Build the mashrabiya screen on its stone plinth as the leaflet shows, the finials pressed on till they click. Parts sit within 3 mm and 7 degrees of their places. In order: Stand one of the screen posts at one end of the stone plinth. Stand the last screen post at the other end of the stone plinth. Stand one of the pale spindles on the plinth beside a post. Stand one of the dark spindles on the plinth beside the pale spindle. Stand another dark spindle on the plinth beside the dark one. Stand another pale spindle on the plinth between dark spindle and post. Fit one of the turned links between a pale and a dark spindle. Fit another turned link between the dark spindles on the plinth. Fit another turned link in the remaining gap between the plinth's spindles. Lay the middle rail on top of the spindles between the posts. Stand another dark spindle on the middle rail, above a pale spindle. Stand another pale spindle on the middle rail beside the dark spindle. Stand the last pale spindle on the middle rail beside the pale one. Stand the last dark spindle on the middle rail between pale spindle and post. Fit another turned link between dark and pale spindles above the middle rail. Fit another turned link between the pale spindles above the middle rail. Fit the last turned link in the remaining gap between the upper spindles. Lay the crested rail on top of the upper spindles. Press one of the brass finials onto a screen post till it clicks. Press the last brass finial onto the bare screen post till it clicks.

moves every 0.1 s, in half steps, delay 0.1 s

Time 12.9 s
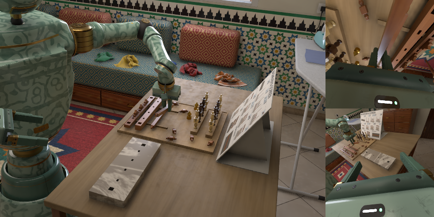C527 R427619441586532540542500409110e309599418 L513666568507598520405501531013e484597627

L446470391451498515500
L446474389453500515500
L447476387455500515500e542488445
L451478385457500515500
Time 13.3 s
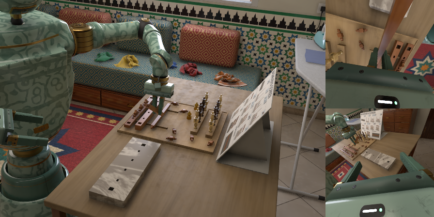C527 R427619441586532540542500409110e309599418 L502659545497599488405501530013e485596626

L453480386457500515500
L453484386459500514500
L455486386461500512500
L455486384463500512500
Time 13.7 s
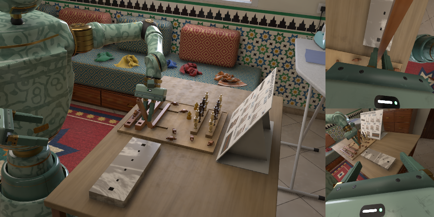C527 R427619441586532539542500409110e309599418 L492655520488591461405500530013e490595619

L457488386463500512500
L459490386465500512500
L461494386467500512500e540520385
L463494385471502509500e535524376
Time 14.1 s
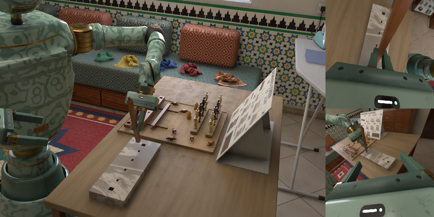C527 R427619441586532539542500409110e309599418 L485652499482580442405500530013e497598607

L466498387473502509500e528526370
L468504387473502509500
L468508389475500509500
L468512391477500509500
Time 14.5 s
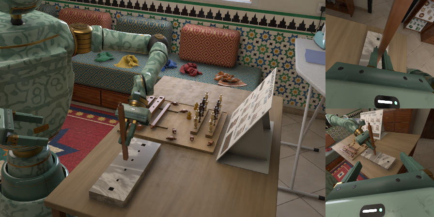C527 R427619441586532539542500409110e309599418 L476651472476564427405500531013e501604588

L472514407479500506500
L478514430482500504500
L487510459488500503500
L494506485
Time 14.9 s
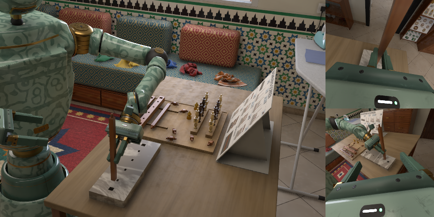C527 R427619441586532539542500409110e309599418 L471653453473553420405500532013e500612572

hold
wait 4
L500500504
hold
hold
